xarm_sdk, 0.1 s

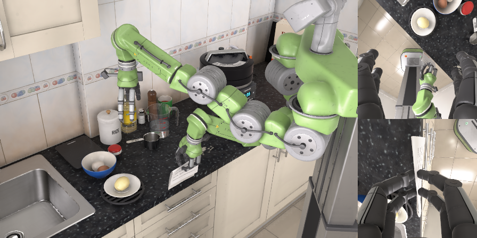R 436 -148 1029, 20 -20 -96, -68 67 -28, 0, tips 18 -8 145, 18 7 145, -18 8 145, -18 -7 145. L 633 -66 1337, 0 0 -100, 0 -100 0, 126, tips 18 74 147, 18 -74 147, -18 -74 147, -18 74 147. Camera 389 1146 2022, 5 -86 -51, -100 -6 1
right.set_servo_cartesian([436.3, -148.2, 1029.0, -163.6, -0.1, -134.7])
right.set_gripper_position(0)
right.move_thumb(18.4, -8.0, 145.2)
right.move_index(18.4, 6.9, 144.9)
right.move_middle(-18.4, 7.8, 145.0)
right.move_ring(-18.4, -7.4, 144.6)
left.set_servo_cartesian([632.7, -65.8, 1337.2, -179.9, 0.1, 0.0])
left.set_gripper_position(850)
left.move_thumb(18.4, 74.0, 146.6)
left.move_index(18.4, -74.1, 146.5)
left.move_middle(-18.4, -74.1, 146.5)
left.move_ring(-18.4, 74.1, 146.5)

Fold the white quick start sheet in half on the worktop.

right.set_servo_cartesian([439.5, -151.0, 1023.9, -156.3, 0.0, -134.7])
right.move_thumb(18.4, 1.0, 141.1)
right.move_index(18.4, -5.8, 138.8)
right.move_middle(-18.4, -4.5, 139.4)
right.move_ring(-18.4, 4.5, 139.3)
left.set_servo_cartesian([633.0, -65.9, 1336.9, -179.9, 0.2, 0.0])
